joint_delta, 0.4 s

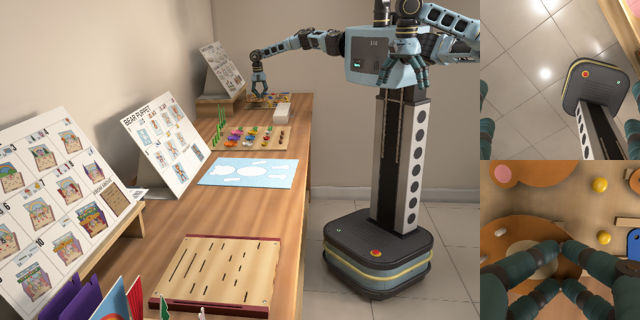R joints 79 108 -100 62 -77 76 -13, 179 -738 853, -3 2 -100, -81 58 4, 1, tips 19 -8 131, 19 9 131, -19 9 131, -19 -8 131. L joints 117 86 -87 121 -72 114 -37, 342 354 1086, 0 0 -100, 24 -97 0, 112, tips 19 66 131, 19 -66 131, -19 -66 131, -19 66 131. Torso joints 660. Base. Camera 1362 1172 1343, -44 -82 -37, -87 49 -7

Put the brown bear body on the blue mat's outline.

R497516505521498503505499t500503499i500494498m500496498r500505498 L500500500500500500500500
